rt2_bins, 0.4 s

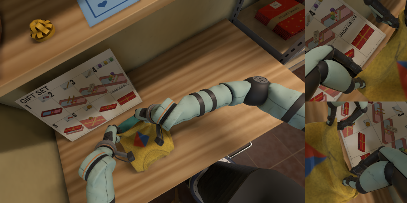R 601 41 119, 5 2 -100, 92 38 6, 1, tips 19 31 105, 18 46 107, 7 43 103. L 633 157 120, 5 -3 -100, -88 47 -6, 2, tips 9 -31 104, 18 -44 105, 4 -46 106. Base. Camera 422 45 655, 36 -14 -92, -70 -69 -17

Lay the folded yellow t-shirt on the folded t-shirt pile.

0 142 125 118 126 134 127 255 128 128 128 128 128 128 128 128 128 143 124 118 132 133 128 255 128 128 128 128 128 128 128 128 128 128 128 128
